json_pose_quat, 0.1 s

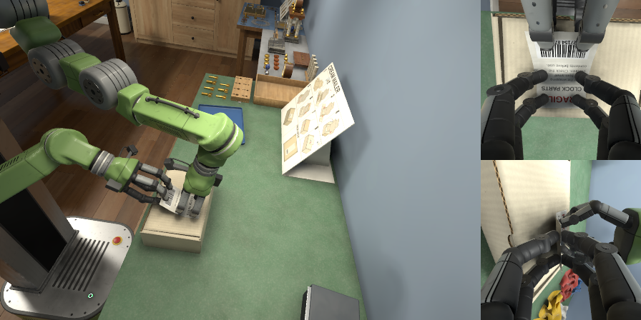R 492 -36 934, 87 2 -49, 49 1 87, 0, tips 18 -8 146, 18 6 146, -18 6 146, -18 -8 147. L 555 -37 913, -28 -1 -96, -2 100 0, 34, tips 18 25 147, 18 -25 146, -18 -24 146, -18 24 146. Base. Camera 668 -440 1495, 1 71 -70, 99 10 12
{"right": {"position": [0.492, -0.036, 0.934], "rotation": [0.353, 0.605, 0.616, 0.359], "gripper": 0.000, "thumb": [0.018, -0.008, 0.146], "index": [0.018, 0.006, 0.146], "middle": [-0.018, 0.006, 0.146], "ring": [-0.018, -0.008, 0.147]}, "left": {"position": [0.555, -0.037, 0.913], "rotation": [0.140, 0.011, -0.990, 0.003], "gripper": 0.034, "thumb": [0.018, 0.025, 0.147], "index": [0.018, -0.025, 0.146], "middle": [-0.018, -0.024, 0.146], "ring": [-0.018, 0.024, 0.146]}, "base": [0.000, 0.000, 0.000]}

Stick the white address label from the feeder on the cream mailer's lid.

{"right": {"position": [0.492, -0.036, 0.935], "rotation": [0.352, 0.606, 0.616, 0.360], "thumb": [0.018, -0.006, 0.145], "index": [0.018, 0.004, 0.145], "middle": [-0.018, 0.002, 0.145], "ring": [-0.018, -0.002, 0.143]}, "left": {"position": [0.554, -0.036, 0.905], "rotation": [0.144, 0.011, -0.989, 0.002], "middle": [-0.018, -0.025, 0.146], "ring": [-0.018, 0.025, 0.147]}}
